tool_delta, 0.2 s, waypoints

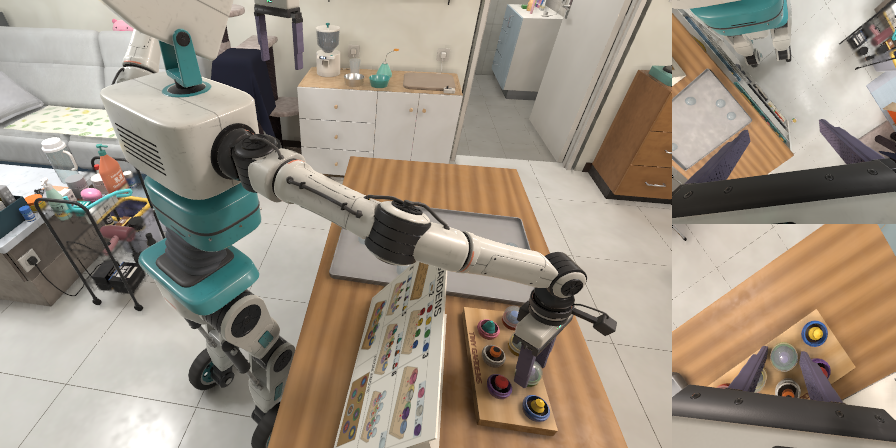R 401 725 410, 9 99 -11, -79 0 -61, 59. L -159 313 1140, 0 100 0, -77 0 64, 128. Base. Camera 781, 0 63 78, 100 0 0

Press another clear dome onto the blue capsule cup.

R501498471500500499500 L500500500 B500500500
